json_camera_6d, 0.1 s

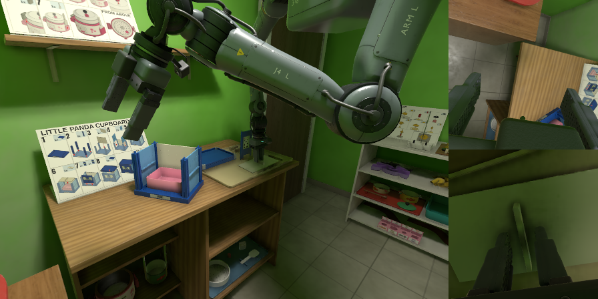R 188 51 1251, 5 92 38, -79 27 -55, 28. L -195 -59 434, -52 81 28, -62 -58 52, 94. Base. Camera 500, 2 -94 -33
{"right": {"position": [0.188, 0.051, 1.251], "rotation": [0.606, 0.277, -0.746, -0.794, 0.267, -0.546], "gripper": 0.028}, "left": {"position": [-0.195, -0.059, 0.434], "rotation": [-0.583, -0.092, -0.807, -0.625, -0.584, 0.518], "gripper": 0.094}, "base": [0.000, 0.000, 0.000]}

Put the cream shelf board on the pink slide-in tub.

{"right": {"position": [0.187, 0.060, 1.255], "rotation": [0.605, 0.279, -0.745, -0.795, 0.268, -0.545], "gripper": 0.028}, "left": {"position": [-0.195, -0.059, 0.434], "rotation": [-0.583, -0.092, -0.807, -0.624, -0.584, 0.518], "gripper": 0.094}, "base": [0.000, 0.000, 0.000]}
